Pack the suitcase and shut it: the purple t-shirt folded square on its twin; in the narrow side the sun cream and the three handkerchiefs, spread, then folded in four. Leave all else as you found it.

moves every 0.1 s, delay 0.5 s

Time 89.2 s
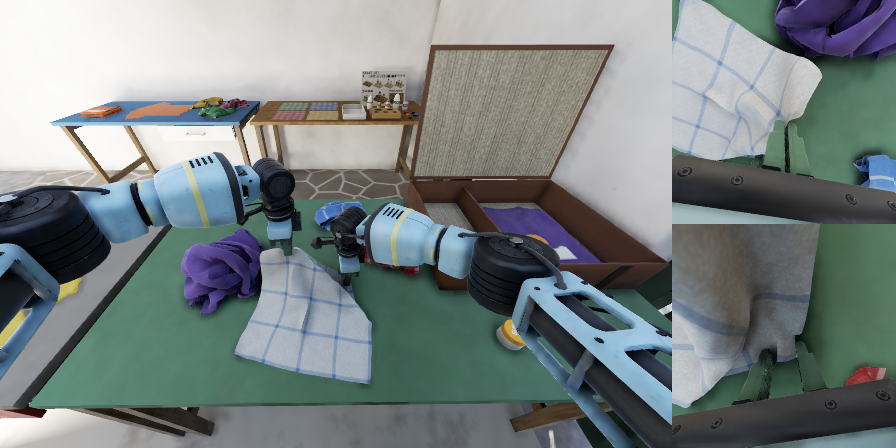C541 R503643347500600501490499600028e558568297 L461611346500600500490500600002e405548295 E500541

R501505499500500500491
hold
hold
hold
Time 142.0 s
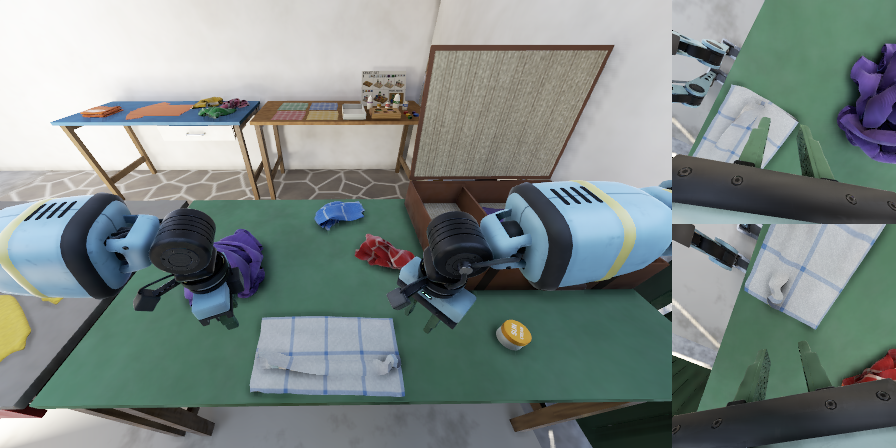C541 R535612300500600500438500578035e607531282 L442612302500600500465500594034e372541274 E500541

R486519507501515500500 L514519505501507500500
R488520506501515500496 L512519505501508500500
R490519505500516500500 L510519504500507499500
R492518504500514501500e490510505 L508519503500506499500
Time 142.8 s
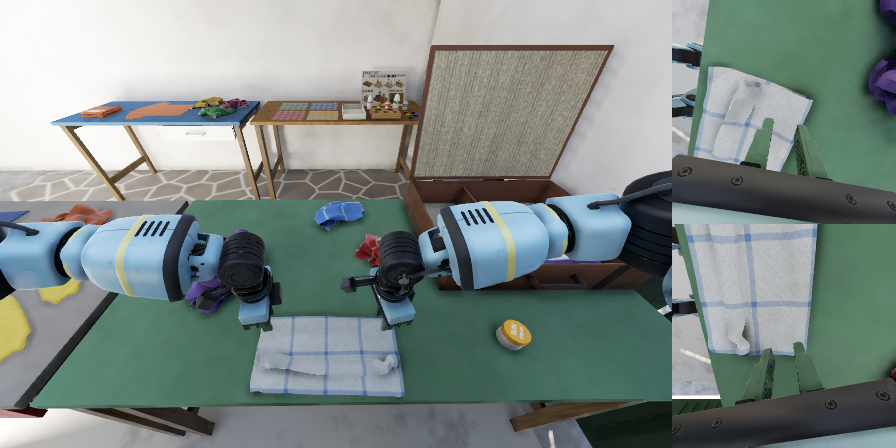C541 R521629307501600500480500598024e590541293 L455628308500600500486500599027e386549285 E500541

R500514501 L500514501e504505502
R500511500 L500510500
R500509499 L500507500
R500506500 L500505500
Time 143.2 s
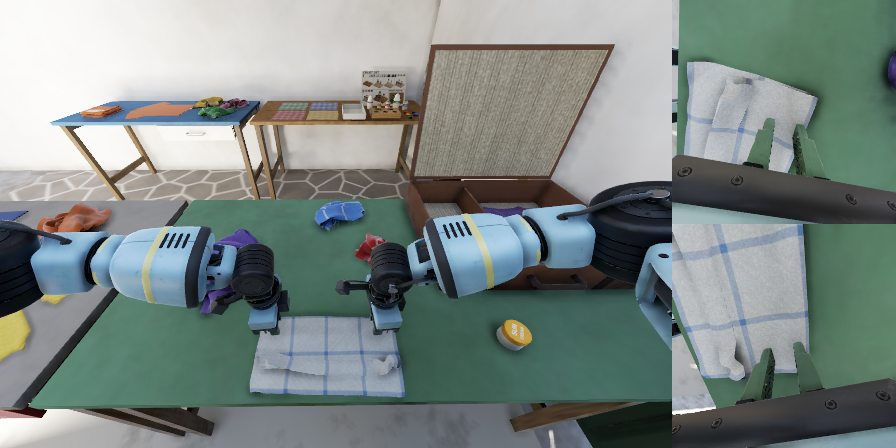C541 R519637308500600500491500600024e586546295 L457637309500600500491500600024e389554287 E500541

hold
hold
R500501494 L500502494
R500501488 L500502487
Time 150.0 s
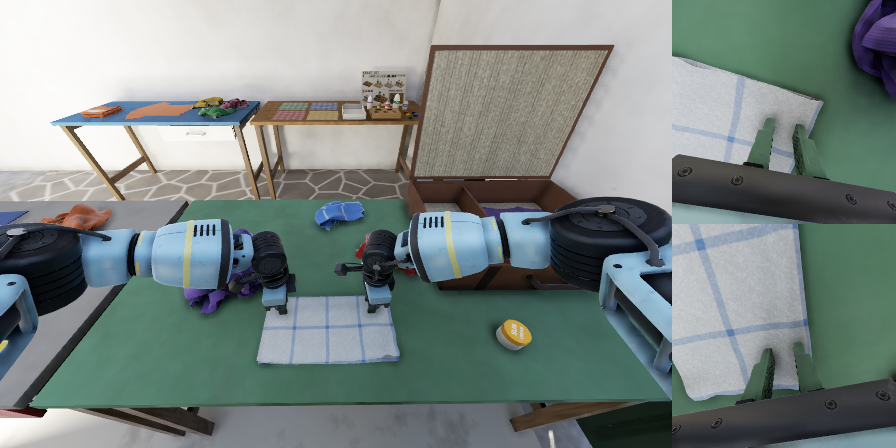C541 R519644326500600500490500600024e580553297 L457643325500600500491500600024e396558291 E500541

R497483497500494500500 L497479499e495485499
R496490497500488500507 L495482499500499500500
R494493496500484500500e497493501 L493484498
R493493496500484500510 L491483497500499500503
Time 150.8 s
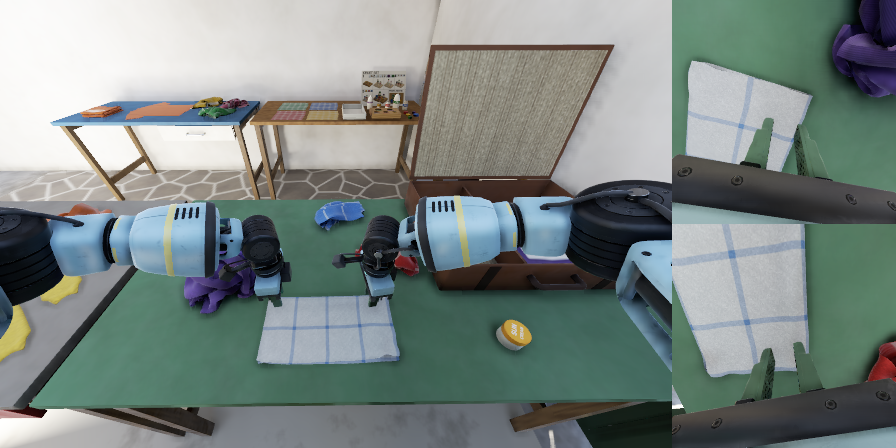C541 R517633324500600500481500598024e582546296 L456631324500600500490500599027e392551289 E500541

R487495493500484500500 L484484493
R486495493500484501504 L483485492499499501500
R486496492500485501500 L482486491499499501500
R485496492500485500503 L482486491500499500504e484490486
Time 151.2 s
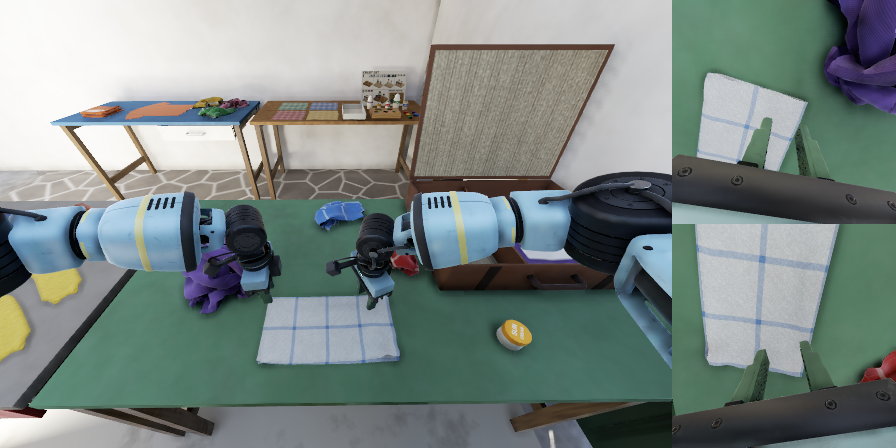C541 R514629322500600500458500591038e580544297 L451623322500600500488500599030e387547286 E500541

R485496493500485500500 L482487491500499500500
R485497493500484500503 L482487491500498500500
R486498493500484500500e487497502 L482488491
R486498493500485500504 L483489491500499500504
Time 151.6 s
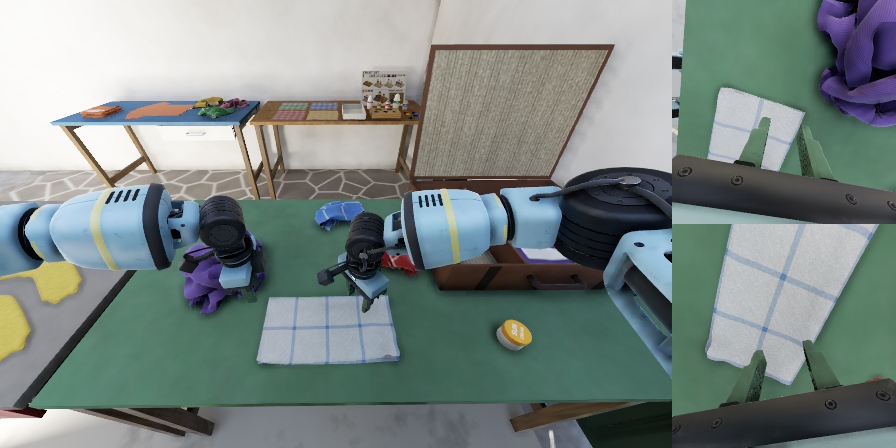C541 R508627319500600500438500578045e576543298 L444616319500600500487500599034e380544281 E500541

R487497494500485500500 L483491492
R487498494500484500503 L484492493
R489499494500485500500 L486493493499499501500
R490499495500485500504 L487494493499498501503
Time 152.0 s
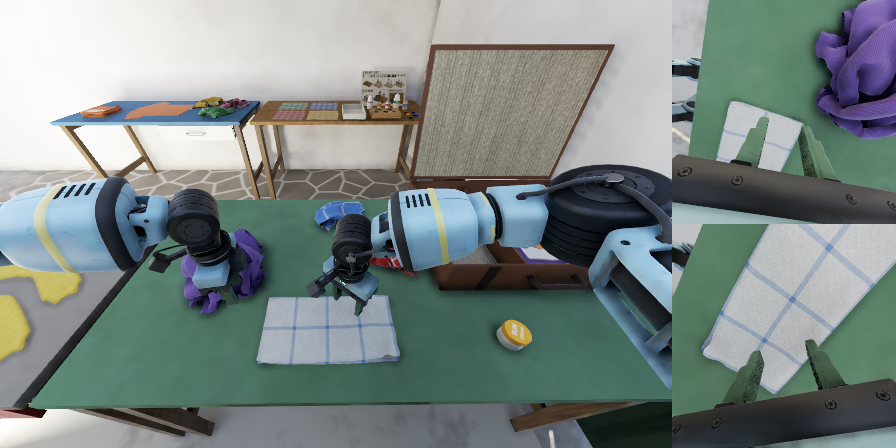C541 R502625316500600500421500561051e572543299 L436610315500600500485500599038e373540275 E500541

R491499496500484500500 L489496494
R492500496500485501500 L491497495500499500500
R495500498500491501500 L495498498
hold
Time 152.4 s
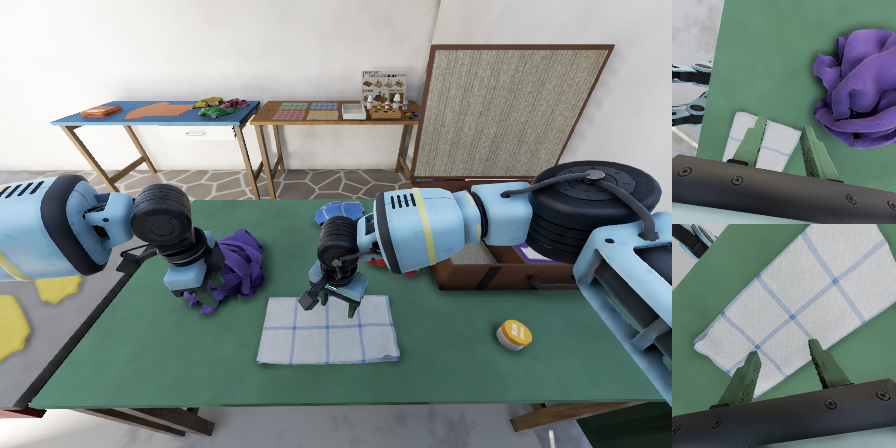C541 R496624313500600500410500544058e566542299 L430606312500600500484500599042e367539268 E500541

L500500500
hold
R500503500
R500515501500495500500
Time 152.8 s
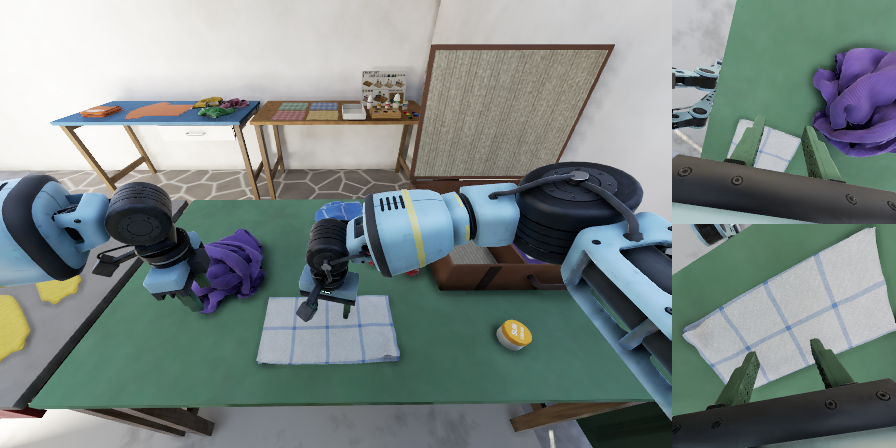C541 R492624311500600500402500519062e563543299 L424604308500600500482500598045e364539263 E500541

R499528502500490500503
R499533502500488500500
R499532502500488500500
R499526501500493500500
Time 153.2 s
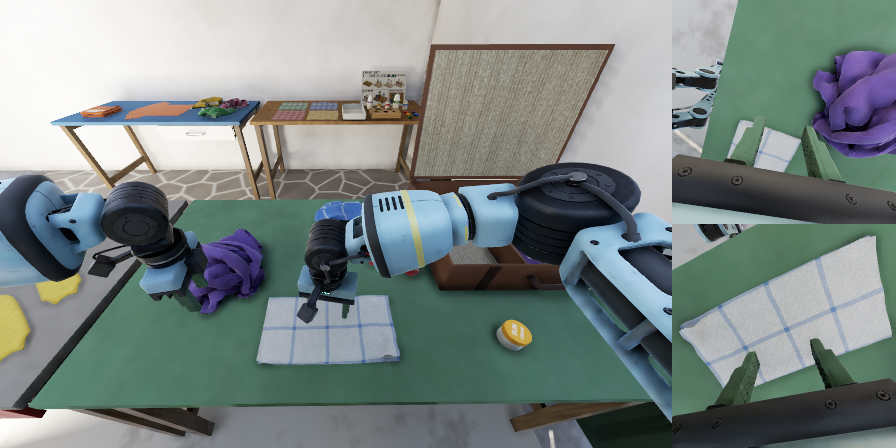C541 R491624311500600500401500516062e563543299 L424604308500600500482500598045e363539263 E500541

R500519500e494508499
R500513500
R500509500
R500506500
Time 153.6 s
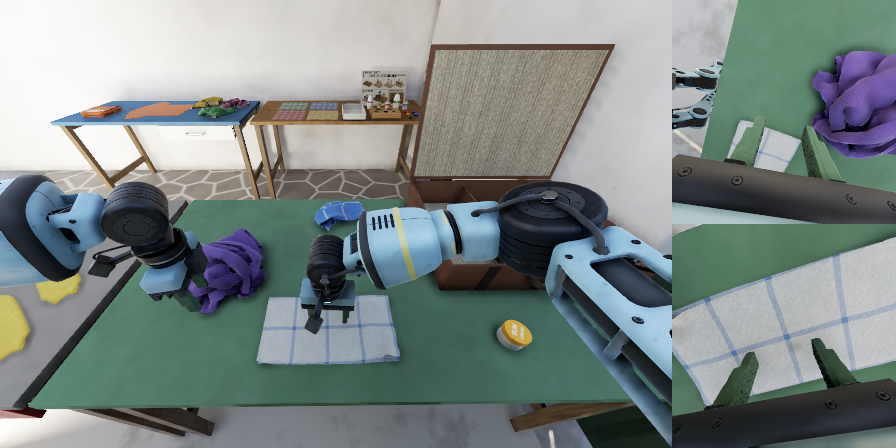C541 R491634311500600500400500504065e561549300 L424604308500600500482500598045e363539263 E500541

R500503500500500500497
R500503500500500500508
hold
hold
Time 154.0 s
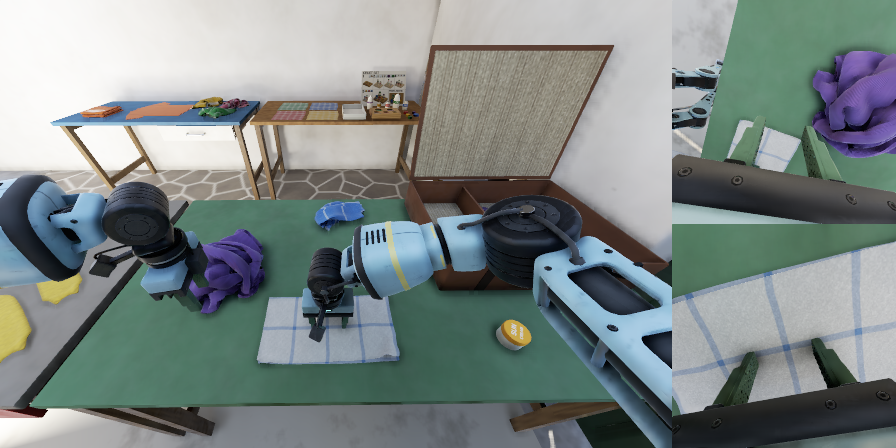C541 R491644312500600500400500498065e559554299 L424604308500600500482500598045e363539263 E500541

hold
R500503500500500501490
hold
hold
R500503500500500500497
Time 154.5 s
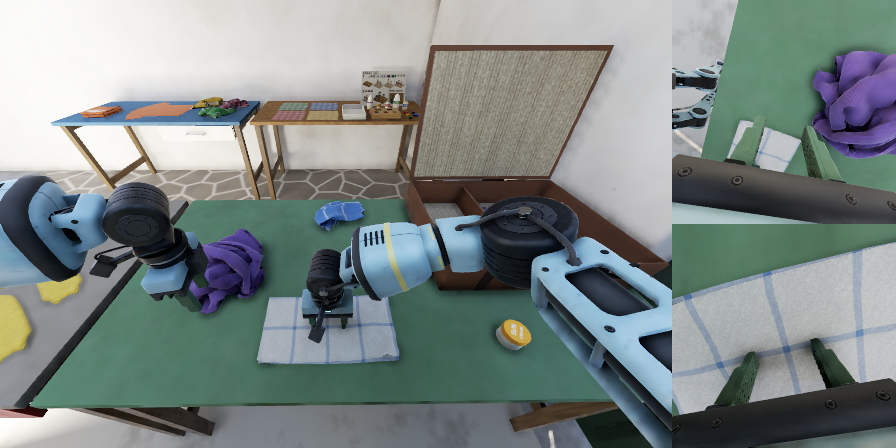C541 R491644312501600500400501498063e558555300 L424604308500600500482500598045e363539263 E500541

hold
hold
R500503500499500501490
hold
hold
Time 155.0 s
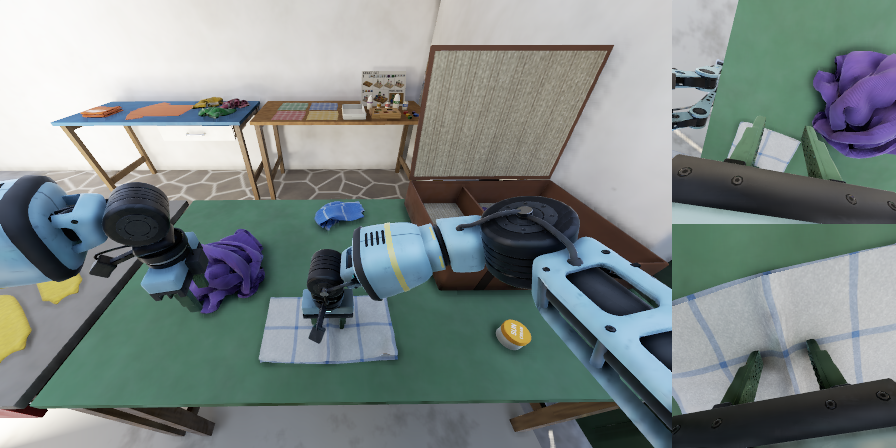C541 R491644312501600500400501498051e558555300 L424604308500600500482500598045e363539263 E500541

hold
R500503500500500500490
hold
R500503500500500501497
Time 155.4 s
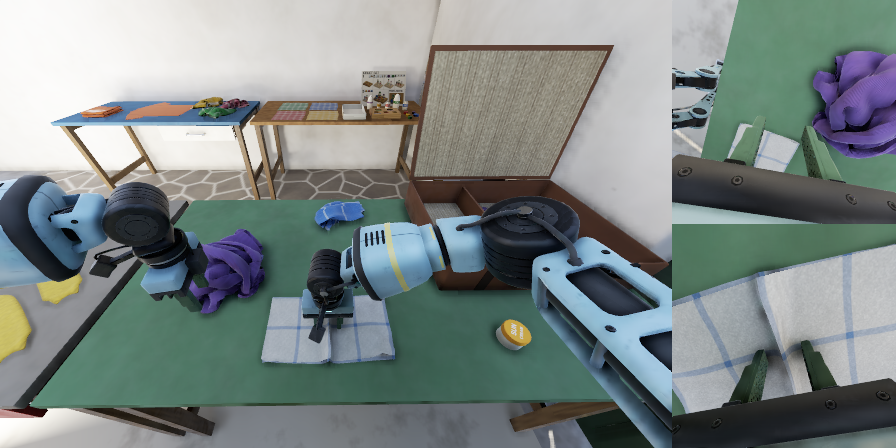C541 R491644312500600500400500498041e558555300 L424604308500600500482500598045e363539263 E500541

hold
R500503500500500500490
hold
hold
hold
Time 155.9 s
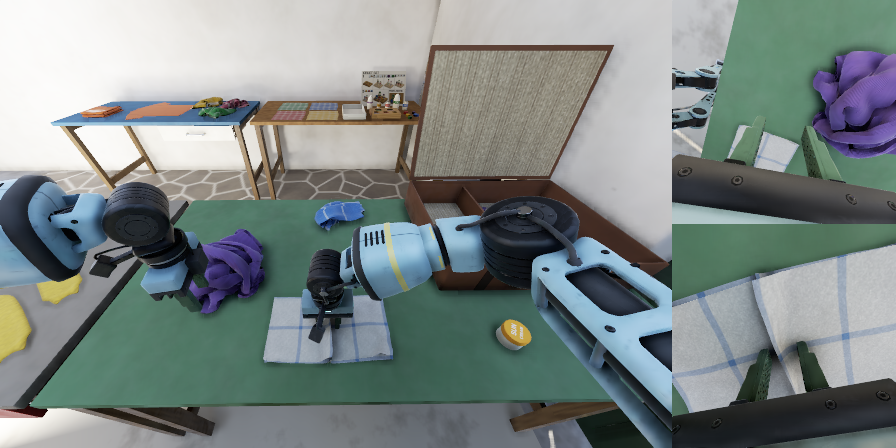C541 R491644312501600500400501497032e558555300 L424604308500600500482500598045e363539263 E500541

R501503499499500500492
hold
R501502500
hold
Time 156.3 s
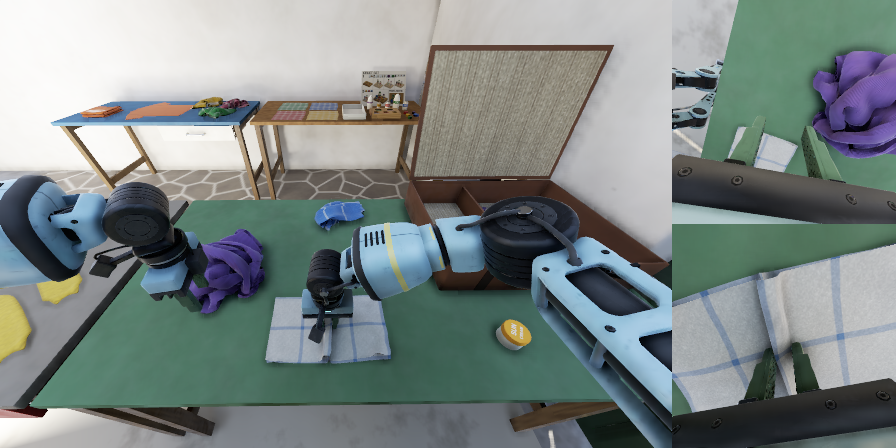C541 R490644312500600501400500497020e558555300 L424604308500600500482500598045e363539263 E500541

R501502500500500500495
hold
hold
hold
hold
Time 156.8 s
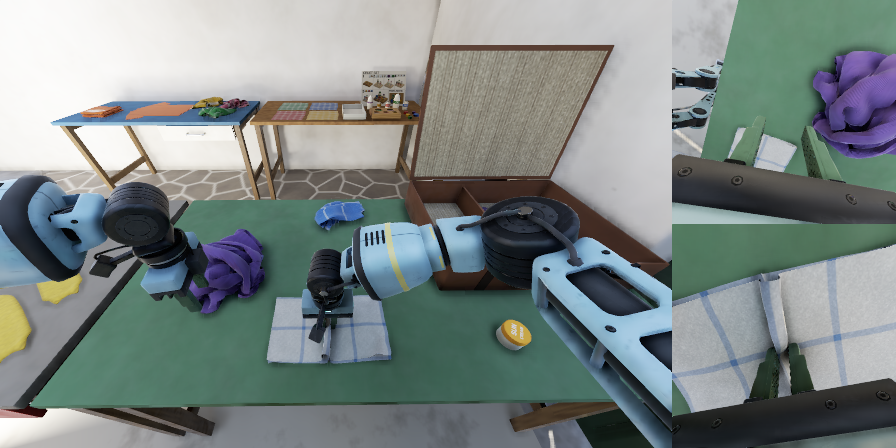C541 R490644312500600500400500497013e558555299 L424604308500600500482500598045e363539263 E500541

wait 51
R500496500
R500489500
R500482500500500500495
R501479500
R500475500
R500473500
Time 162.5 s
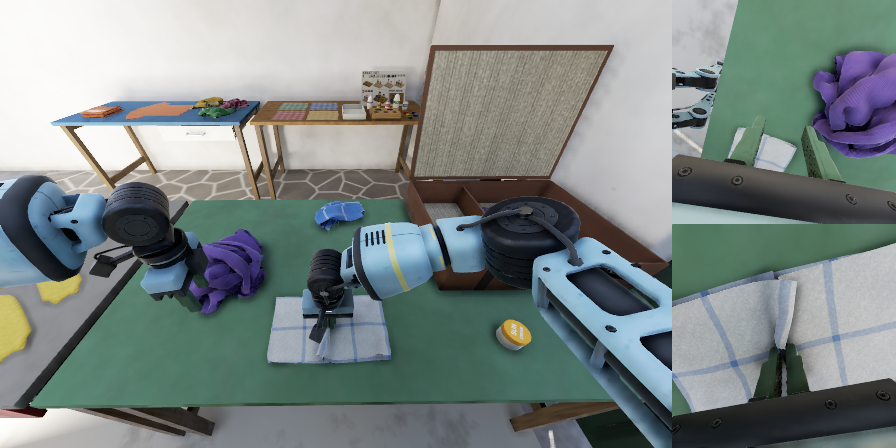C541 R491644312500600500400500497007e558555300 L424604308500600500482500598045e363539263 E500541

R500473500
R500472500
R501469500500502500500
R501466500500504500500
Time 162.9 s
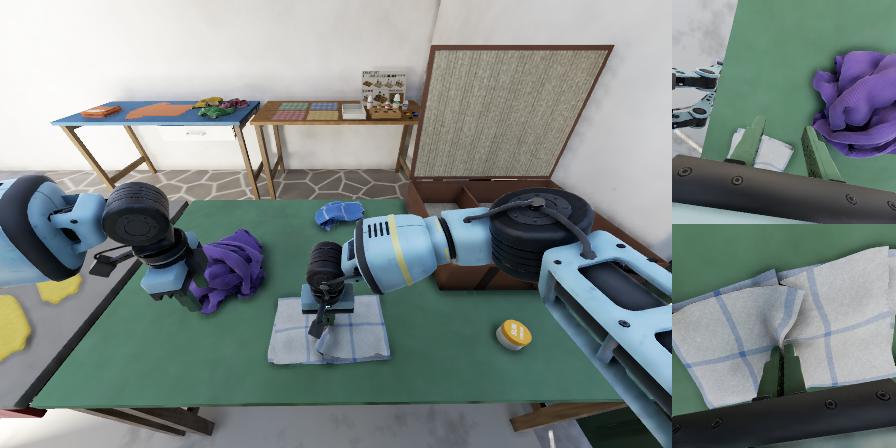C541 R491637312500600500400500497003e560551300 L424604308500600500482500598045e363539263 E500541

R502464500500505500500
R503464500500505500500e505476497
R503469500499504500500
R504475500499505499500
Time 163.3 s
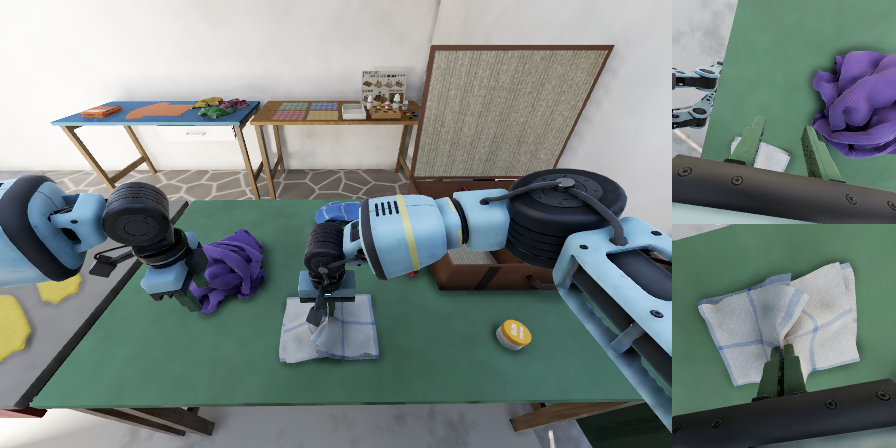C541 R491625312500600500400500497003e562544300 L424604308500600500482500598045e363539263 E500541

R506482501500509499500
R509489501500513500500
R512492501500516500500
R515492501500516500500
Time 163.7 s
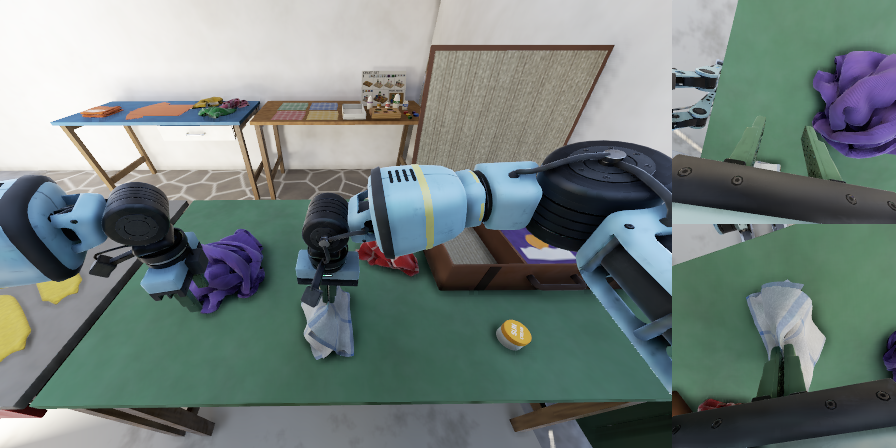C541 R491611312499600500400499503003e565534299 L424604308500600500482500598045e363539263 E500541

R519493501500516500500
R521494501500516500500
R523494502500516499500
R524494502499515499500
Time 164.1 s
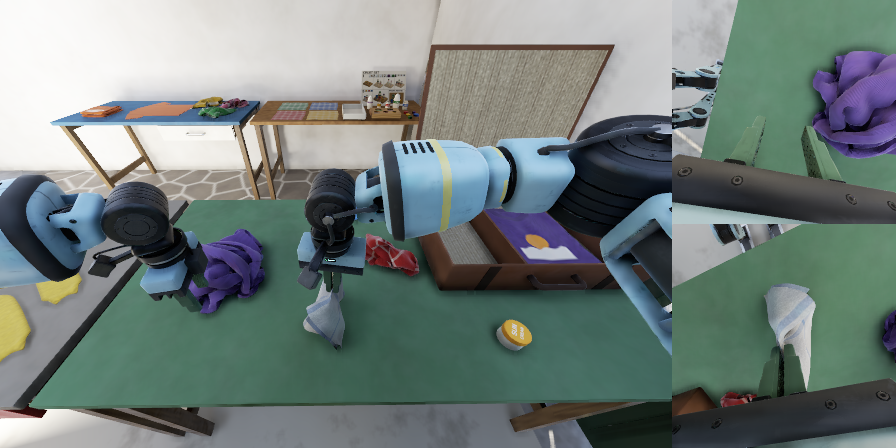C541 R494601312500600500401500517003e568529297 L424604308500600500482500598045e363539263 E500541

R525495502499515500500e522494492
R525496502500516500500e521493491
R525496502500516500500
R523496502500516500500
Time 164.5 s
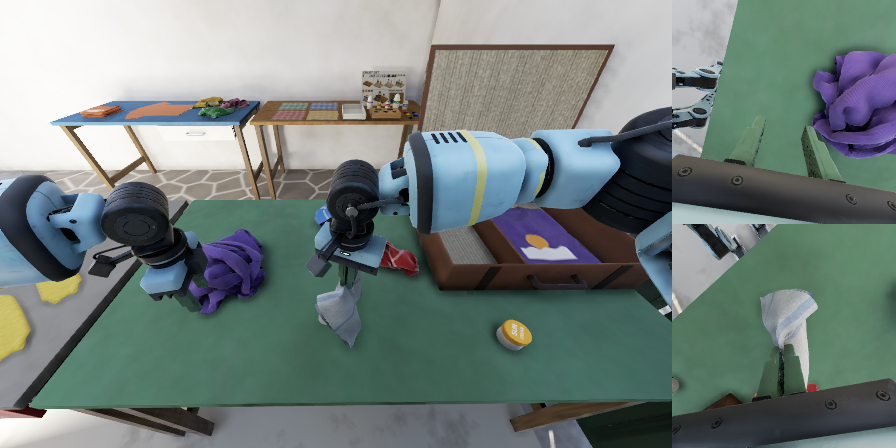C541 R502598312500600500409499541003e576527295 L424604308500600500482500598045e363539263 E500541

R522498502500516499500
R520498502500515499500
R517499501500515500500
R513499501500515500500
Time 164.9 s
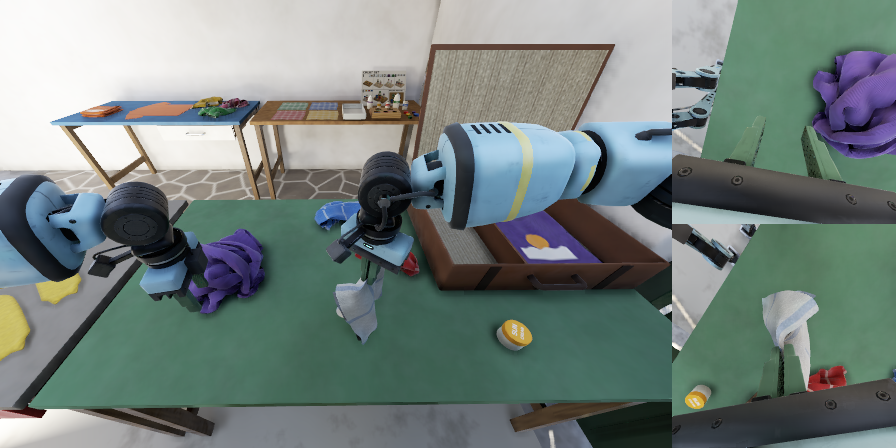C541 R513595313500600500421500561003e585524292 L424604308500600500482500598045e363539263 E500541

R507499501500509500500
hold
R500500500
hold
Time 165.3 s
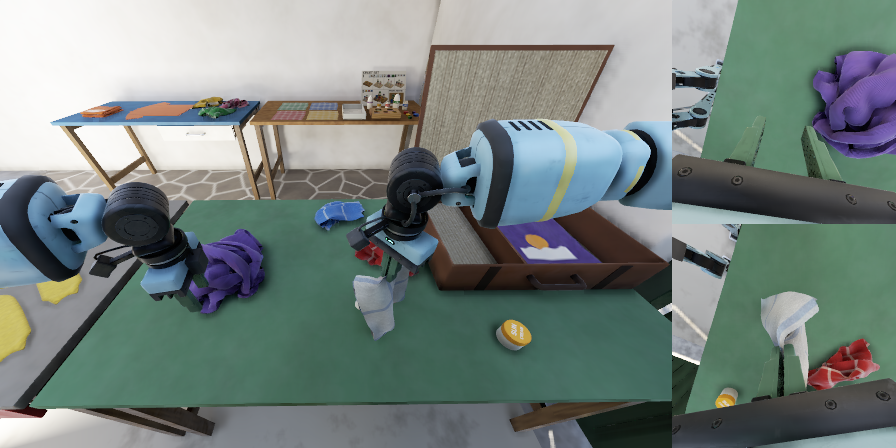C541 R522594314500600500438500578003e593523288 L424604308500600500482500598045e363539263 E500541

hold
B501499500
B510494500
B523487500
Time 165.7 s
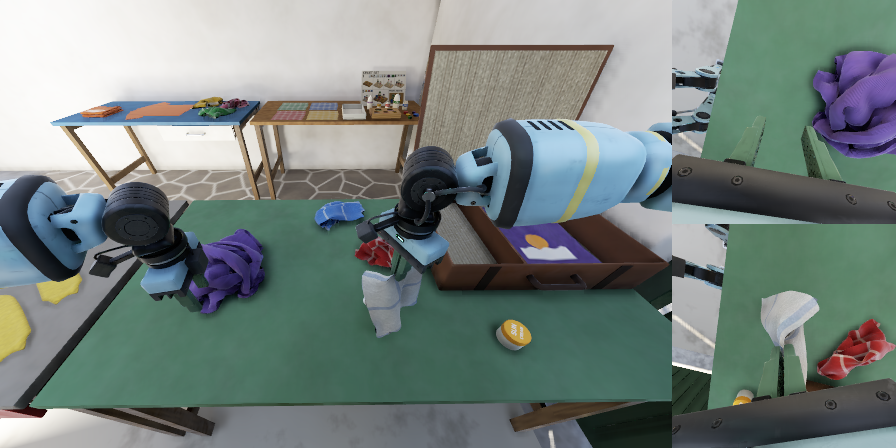C541 R526594314500600500449500586003e596523287 L424604308500600500482500598045e363539263 E500541

B536479500
B544474500
B547472499
B543475499
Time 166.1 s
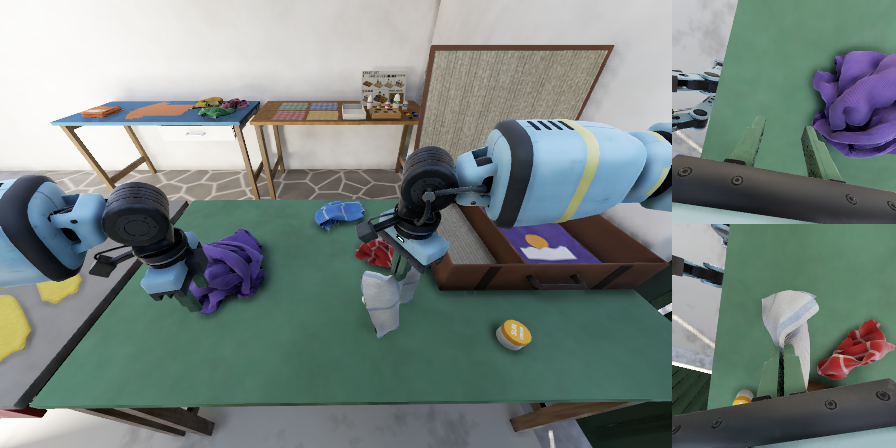C541 R526594314500600500449500586003e597523287 L424604308500600500482500598045e363539263 E500541

B535480500
B523486500
B509494500
hold
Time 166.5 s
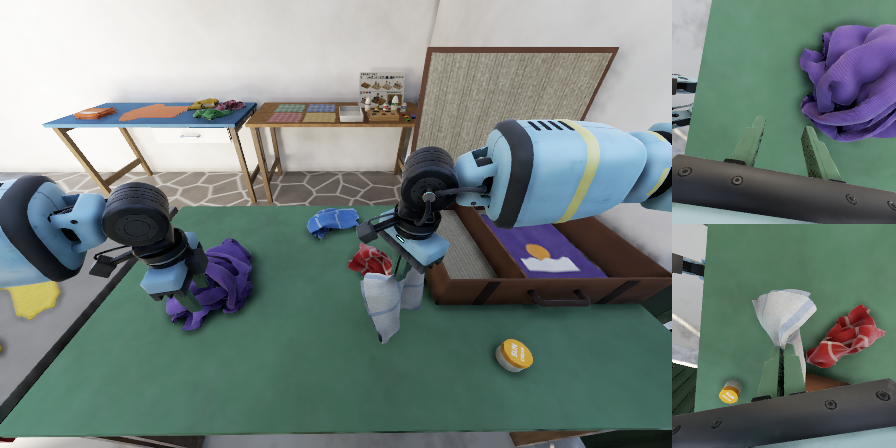C541 R526594314500600500449500586003e597523287 L424604308500600500482500598045e363539263 E500541

hold
hold
hold
hold
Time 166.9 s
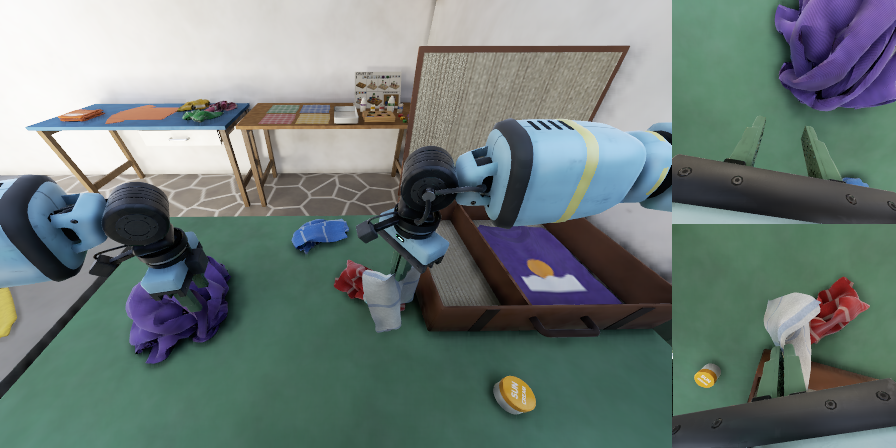C542 R526594314500600500449500586003e596523286 L424604308500600499482501598045e363539262 E500541

hold
hold
hold
hold
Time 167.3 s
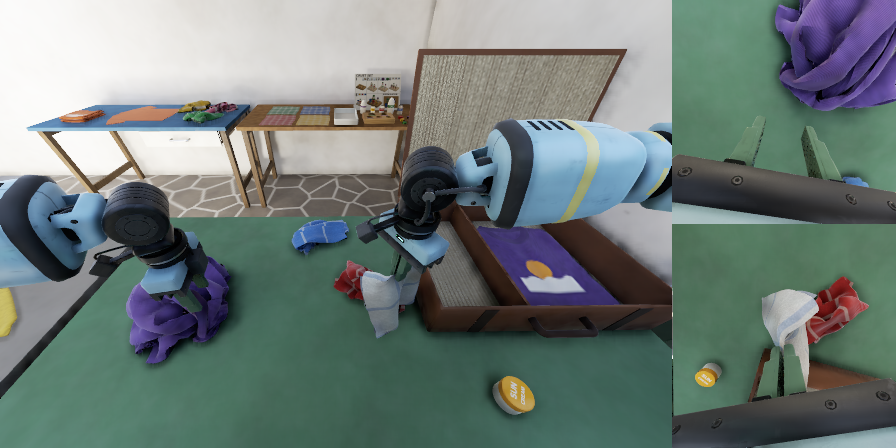C541 R526594314500600500449500586003e597523287 L424604309500600500482500598045e364539264 E500541

hold
hold
hold
hold
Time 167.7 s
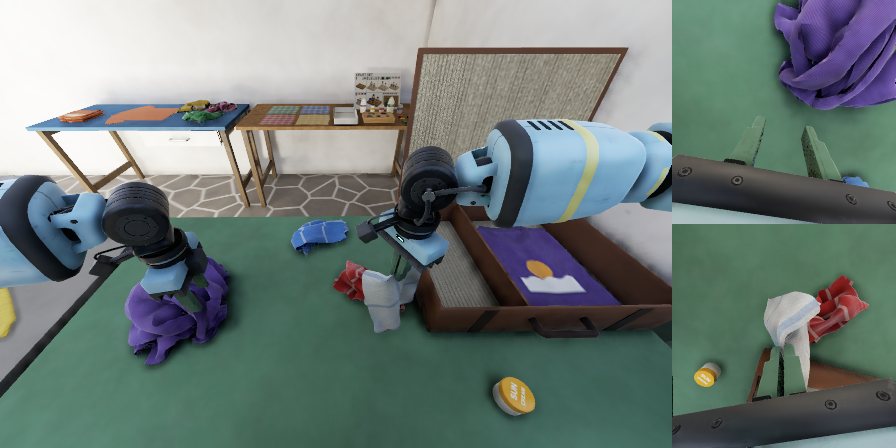C541 R526594314500600500449500586003e596523287 L424604308500600500482500598045e363539263 E500541

hold
hold
hold
hold
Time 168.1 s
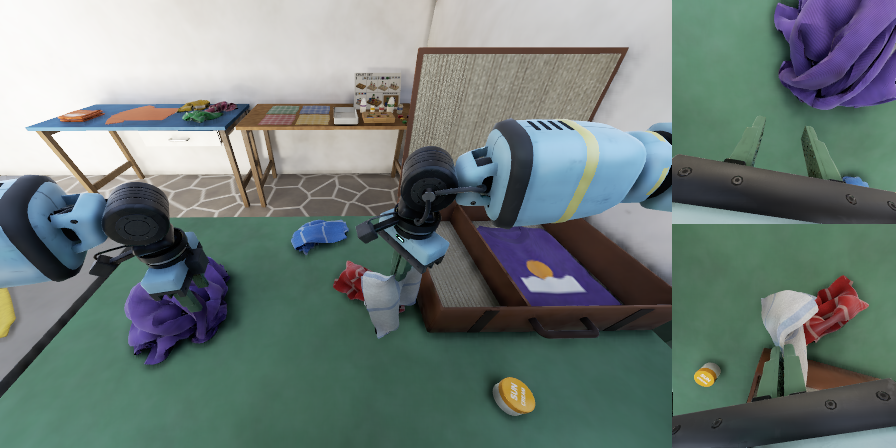C541 R526594314500600500449500586003e596523287 L424604308500600500482500598045e363539263 E500541

hold
hold
hold
hold
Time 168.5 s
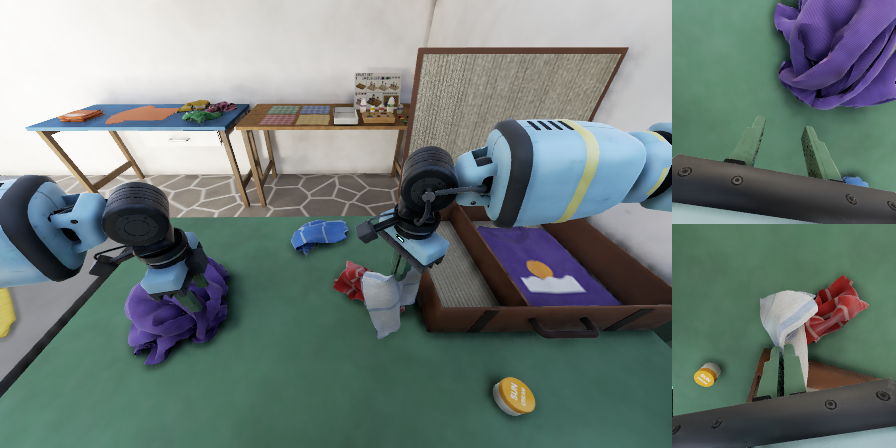C541 R526594314500600500449500586003e596523287 L424604308500600500482500598045e363539263 E500541

hold
hold
hold
hold
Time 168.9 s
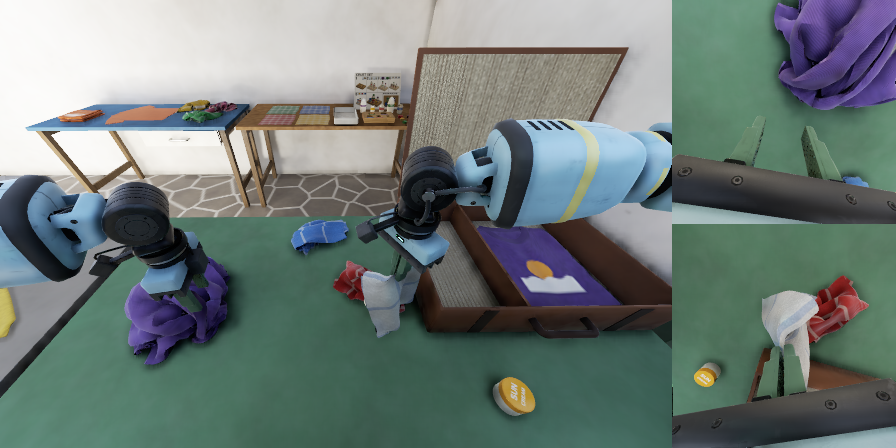C541 R526594314500600500449500586003e596523287 L424604308500600500482500598045e363539263 E500541

hold
hold
hold
hold
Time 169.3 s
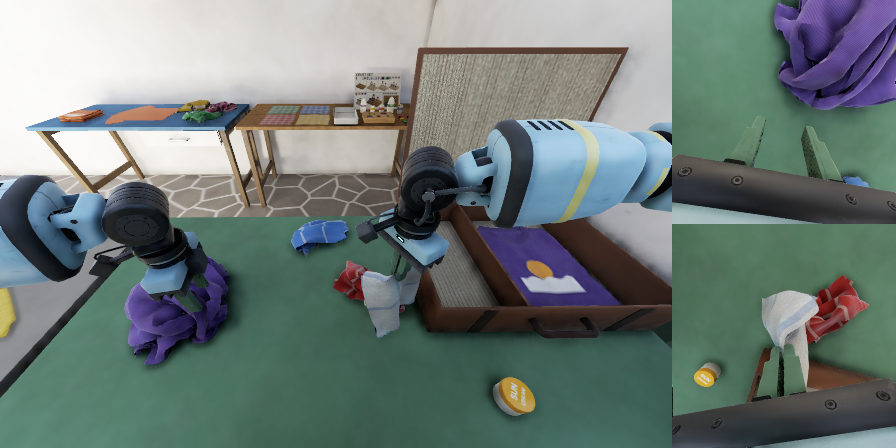C541 R526594314500600500449500586003e596523287 L424604308500600500482500598045e363539263 E500541

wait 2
R503498490500504500500
R507496479500507500500
R512495472500509500500
R515495469499509500500
R518495469499509500500
R521495470499509499500e521494481
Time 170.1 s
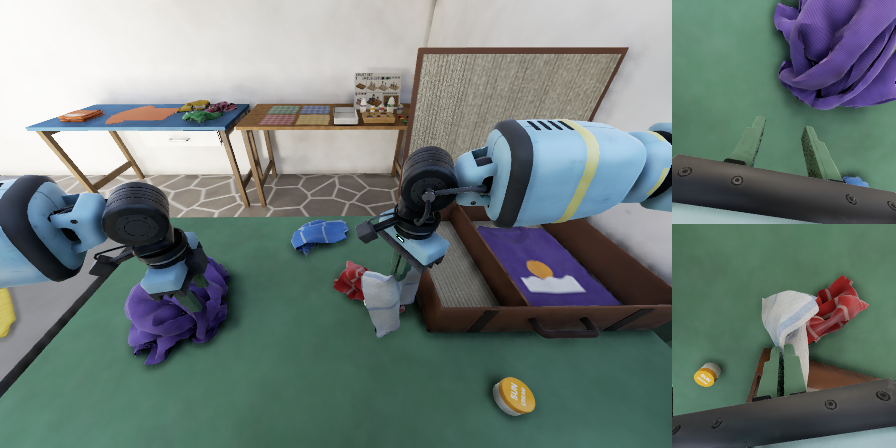C541 R526594314500600500449500586003e596523287 L424604308500600500482500598045e363539263 E500541

R523496476500508499500
R523497484500508500500
R528500491499509500500
R533500496499509500500
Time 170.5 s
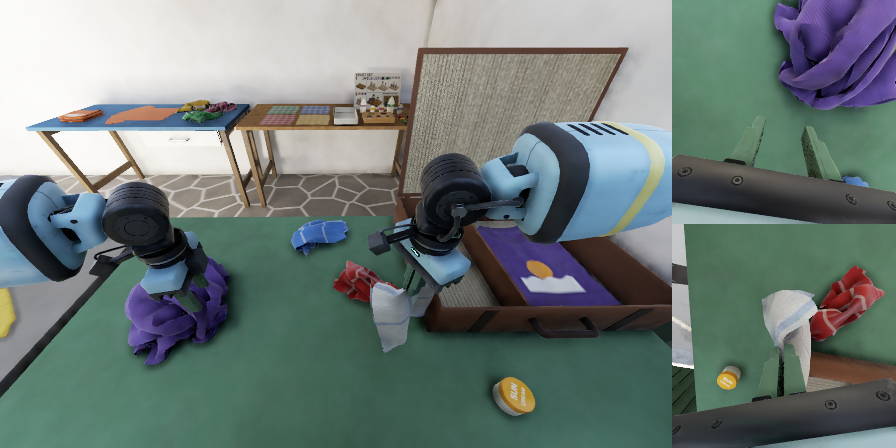C541 R531592303500600500460500591003e603522282 L424604308500600500482500598045e363539263 E500541

R539500499500509500500
R544501499500508499500e529511464
R546502499500508499500
R543502500500509499500
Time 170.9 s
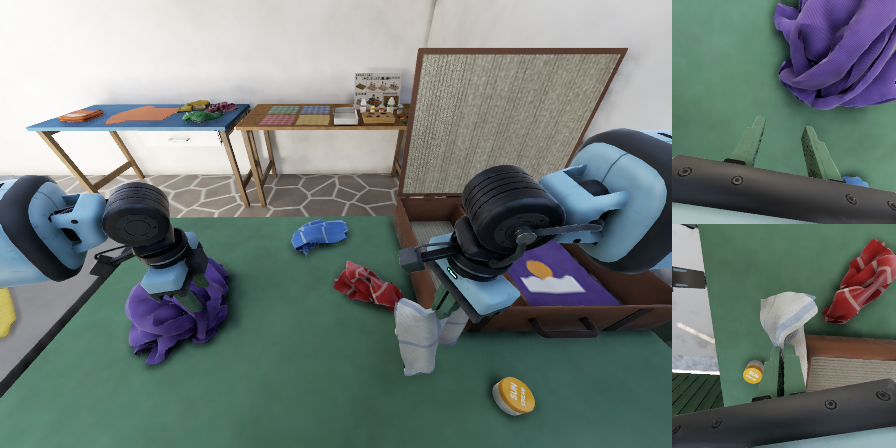C541 R539591294500600501470499595003e614521273 L424604308500600500482500598045e363539263 E500541

R537502500500509499500
R531503502500508500500
R523506510500505500500
R517510520
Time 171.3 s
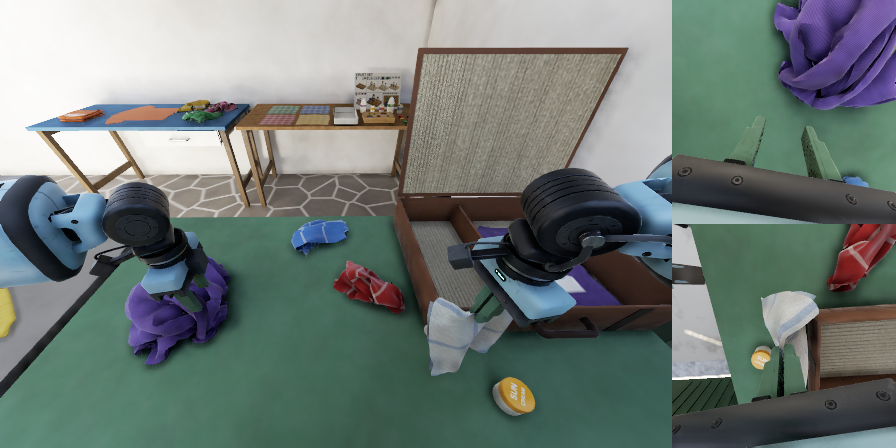C541 R554591292499600500483500599003e627526259 L424604308500600500482500598045e363539263 E500541

R511514531
R507516536e492496521
R503517536e489494523
R501517534
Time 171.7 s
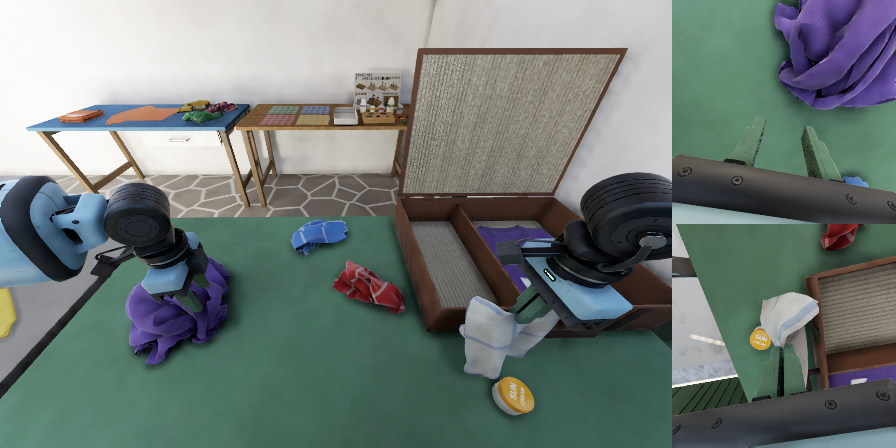C541 R572592292500600500496500600003e635534245 L424605309500600500482500598045e363539263 E500541

R499517533
R499518533
R499518531
R499517528
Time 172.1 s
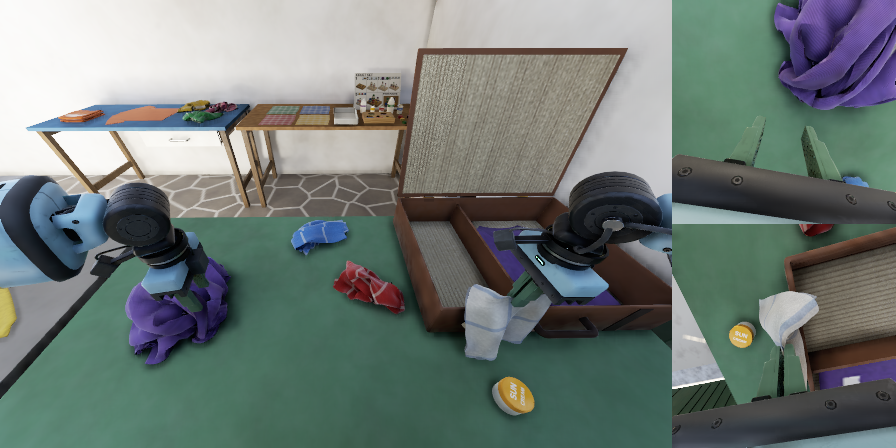C541 R579597302500600499499501600003e633534250 L424604309500600500482500598045e363539263 E500541

R499513522
R500509516
R500505509
R500502503
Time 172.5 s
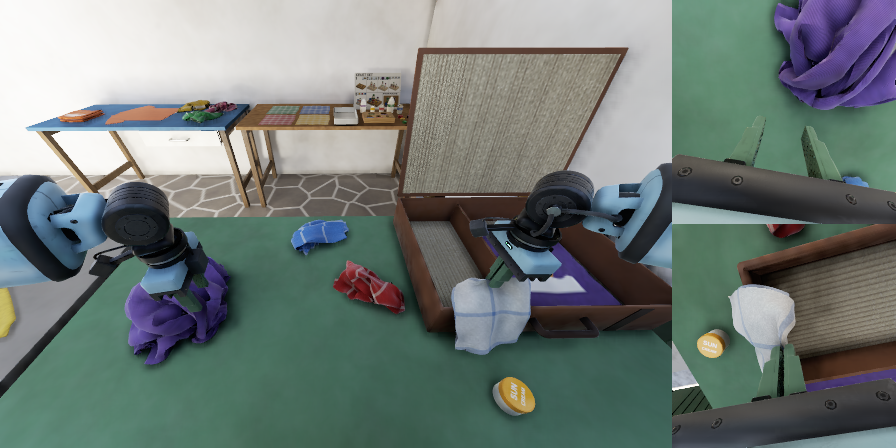C541 R580605318500600499499501600003e627533261 L424604308500600500482500598045e363539263 E500541

hold
hold
hold
hold
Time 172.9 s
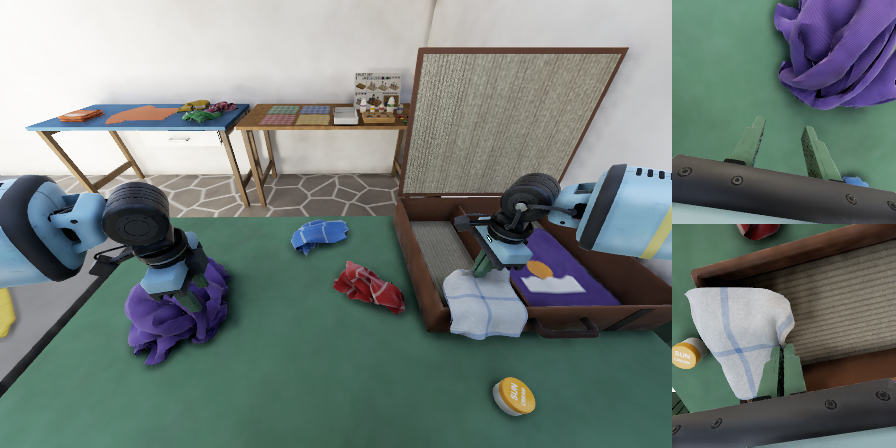C541 R579611328500600499499501600003e623536268 L424604308500600500482500598045e363539263 E500541

hold
R500503504499500500500
R500507508498500500500
R500511512497500500500e489501513
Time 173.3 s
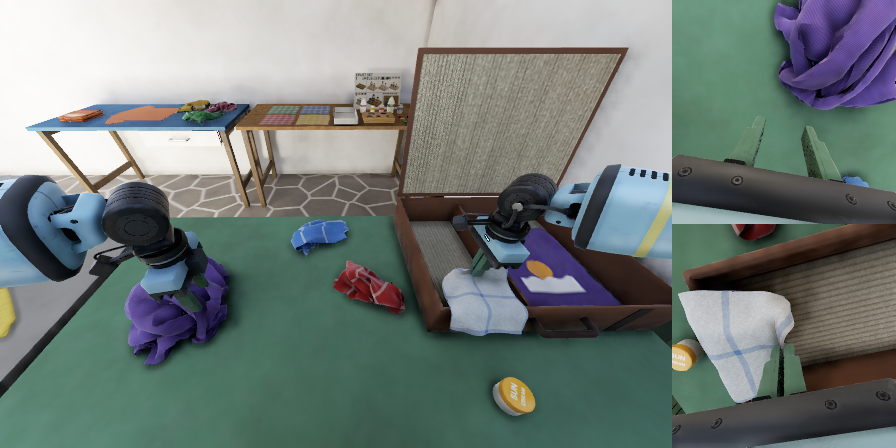C541 R579612329500600500499500600003e622536269 L424604308500600500482500598045e363539263 E500541

R499512514497500500500
R499513515498500500500
R500515515498500500500
R500516514497500500500
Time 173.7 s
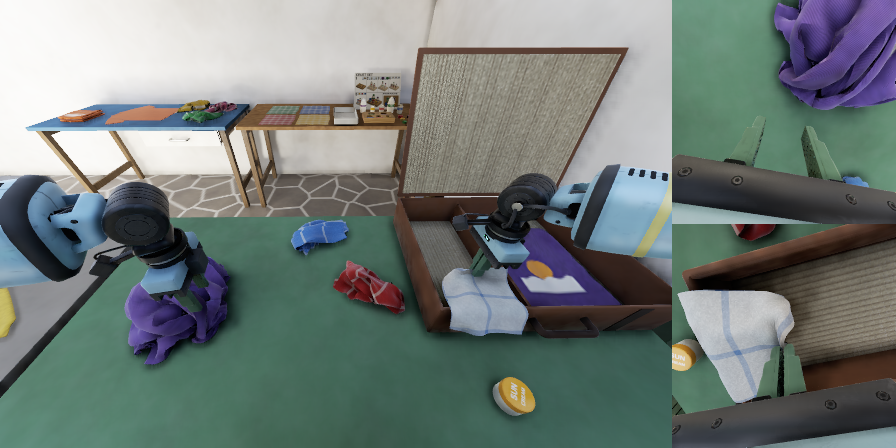C541 R579612330500600499499501600003e622536269 L424604308500600500482500598045e363539263 E500541

R500515513497500500500
R500515512497500500500
R500515510497500500500
R499516509497500500500
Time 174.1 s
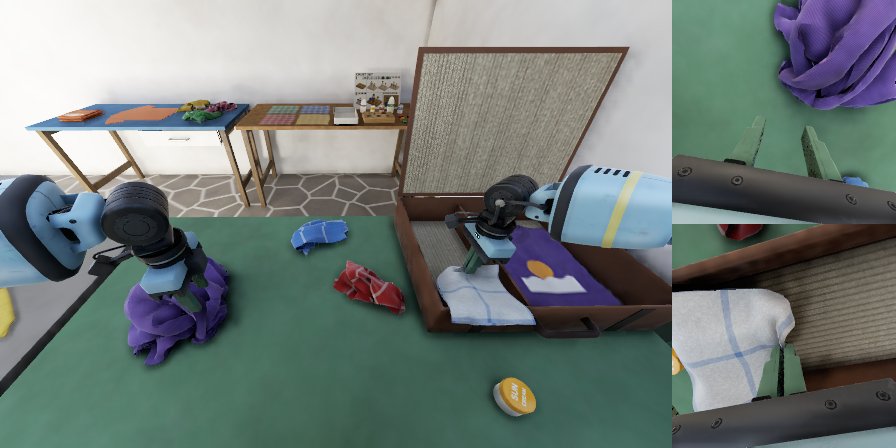C541 R579617335500600495499505600003e617537275 L424604308500600500482500598045e363539263 E500541

R499516509496500500500
R500515509496500500500
R500514510497500500500
R501514511496500499500
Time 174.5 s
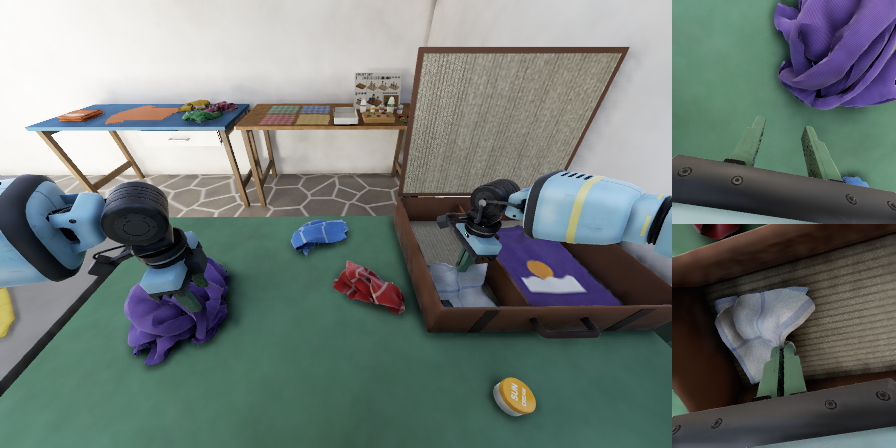C541 R579624341500599490499510599003e610542281 L424604308500600500482500598045e363539263 E500541

R500514512495500499500
R500512513494500500500
R500509510495500500500
R500505505497500500500
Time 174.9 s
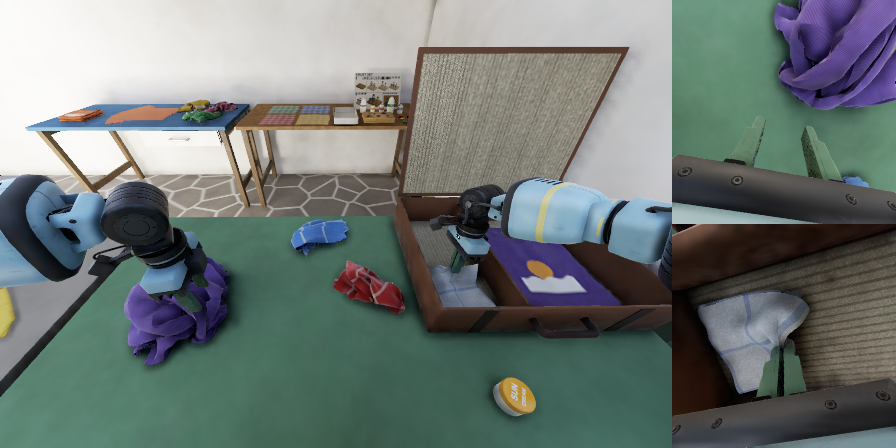C541 R579631345500599484498516599003e603548286 L424604308500600500482500598045e363539263 E500541

hold
hold
hold
R500501501501501500510
